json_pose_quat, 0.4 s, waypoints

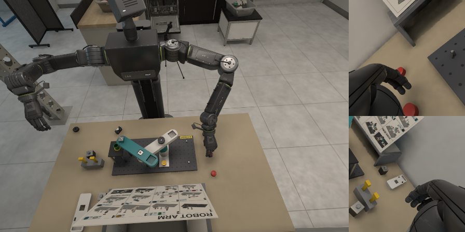R 400 -414 291, 0 -1 -100, 97 26 0, 68, tips 13 -1 104, 17 79 105, 3 80 105, -11 80 102, -23 78 91. L 522 350 40, 0 -1 -100, -100 -5 0, 51, tips 13 -8 105, 20 -71 105, 5 -71 105, -8 -34 55, -18 -33 50. Base. Camera 880 156 899, -58 3 -81, 10 99 -3
{"right": {"position": [0.400, -0.414, 0.291], "rotation": [0.002, 0.608, 0.794, -0.002], "gripper": 0.068, "thumb": [0.013, -0.001, 0.104], "index": [0.017, 0.079, 0.105], "middle": [0.003, 0.080, 0.105], "ring": [-0.011, 0.080, 0.102], "little": [-0.023, 0.078, 0.091]}, "left": {"position": [0.522, 0.350, 0.040], "rotation": [0.004, 0.725, -0.689, 0.001], "gripper": 0.051, "thumb": [0.013, -0.008, 0.105], "index": [0.020, -0.071, 0.105], "middle": [0.005, -0.071, 0.105], "ring": [-0.008, -0.034, 0.055], "little": [-0.018, -0.033, 0.050]}, "base": [0.000, 0.000, 0.000]}

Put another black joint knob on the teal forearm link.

{"right": {"position": [0.401, -0.419, 0.289], "rotation": [0.000, 0.608, 0.794, -0.001], "index": [0.017, 0.080, 0.105], "middle": [0.003, 0.079, 0.105], "little": [-0.023, 0.081, 0.089]}, "left": {"position": [0.523, 0.347, 0.040], "rotation": [0.003, 0.725, -0.689, -0.001], "index": [0.020, -0.072, 0.105]}, "base": [0.022, -0.068, 0.172]}
